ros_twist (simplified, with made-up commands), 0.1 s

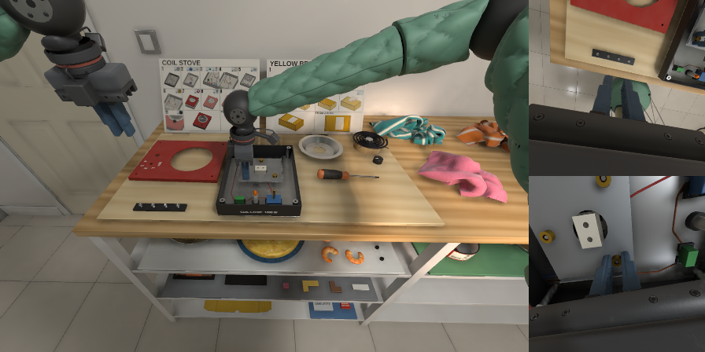R 643 70 50, 0 0 -100, -100 -9 0, 14. L 528 301 264, 14 0 -99, 0 -100 0, 15. Base. Camera 146 6 476, 75 1 -66, 2 -100 0

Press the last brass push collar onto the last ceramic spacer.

right_twist: {linear: {x: -0.002, y: -0.003, z: 0.003}, angular: {x: 0.00, y: 0.00, z: 0.00}}
right_gripper: {position: 0.025}
left_twist: {linear: {x: -0.003, y: -0.003, z: 0.002}, angular: {x: 0.00, y: 0.00, z: 0.00}}
left_gripper: {position: 0.015}
cmd_vel: {linear: {x: 0.000, y: 0.000}, angular: {z: 0.00}}
